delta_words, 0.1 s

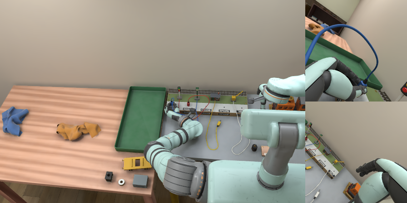R 317 909 718, 0 100 0, 11 0 99, 81, tips 13 -10 103, 18 89 104, 3 90 105. L -28 1190 967, 0 17 99, 100 3 0, 6, tips 15 -31 104, 14 -50 105, 4 -50 105. Camera 1236, -8 77 64, 99 11 0

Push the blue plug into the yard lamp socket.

R away 1 L up 2 away 1 tipaway 0 close 6t501474487i503519491m500510495
